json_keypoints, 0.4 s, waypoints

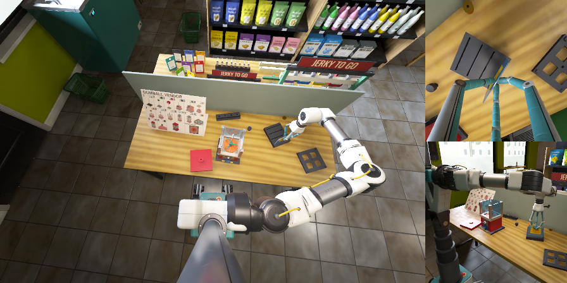R 500 -496 107, 0 0 -100, -92 -38 0, 5, tips 0 -10 200, 6 4 200, -8 5 200. Base. Camera 58 -10 1125, 36 2 -93, 3 -100 -1
{"arm": {"points": [499.7, -496.1, 226.7, 511.0, -491.6, 106.7, 488.3, -501.1, 106.7], "thumb": [0.0, -9.7, 199.7], "index": [6.3, 4.1, 200.1], "middle": [-7.7, 4.5, 200.2]}, "base": [0.0, 0.0, 0.000]}

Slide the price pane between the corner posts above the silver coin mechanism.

{"arm": {"points": [499.8, -496.5, 231.5, 527.9, -485.1, 111.5, 471.6, -508.5, 111.6], "thumb": [0.0, 21.1, 186.5], "index": [-26.4, -15.7, 180.6], "middle": [26.9, -16.4, 180.7]}}
